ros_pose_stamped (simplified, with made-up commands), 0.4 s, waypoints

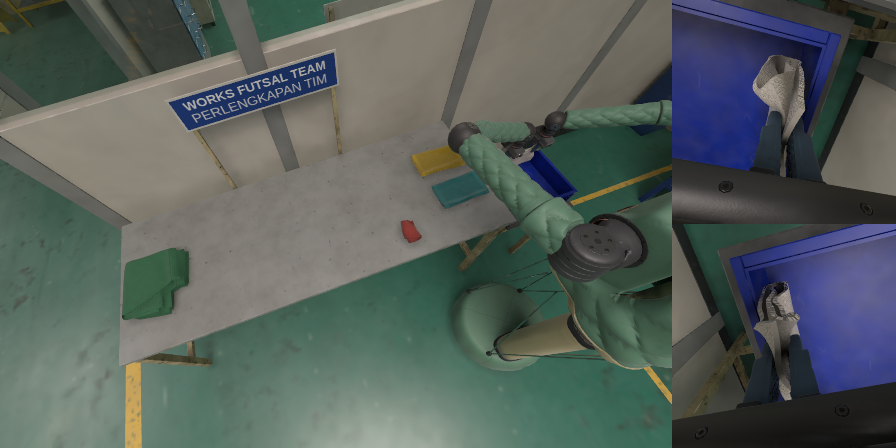R 722 -348 853, 7 0 -100, -100 0 -7, 11. L 720 -180 854, 7 0 -100, 100 0 7, 7. Base. Camera 0 905 2160, 46 -7 -88, -33 -94 -9
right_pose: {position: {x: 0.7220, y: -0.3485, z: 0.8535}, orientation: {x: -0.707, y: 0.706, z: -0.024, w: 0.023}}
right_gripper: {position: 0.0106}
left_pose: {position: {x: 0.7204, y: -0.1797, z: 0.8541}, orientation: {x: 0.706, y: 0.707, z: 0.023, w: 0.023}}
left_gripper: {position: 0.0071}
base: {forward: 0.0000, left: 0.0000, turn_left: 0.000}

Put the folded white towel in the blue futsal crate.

right_pose: {position: {x: 0.6431, y: -0.3498, z: 0.7828}, orientation: {x: -0.699, y: 0.703, z: -0.092, w: 0.097}}
right_gripper: {position: 0.0056}
left_pose: {position: {x: 0.6420, y: -0.1806, z: 0.7827}, orientation: {x: 0.700, y: 0.701, z: 0.096, w: 0.097}}
left_gripper: {position: 0.0043}
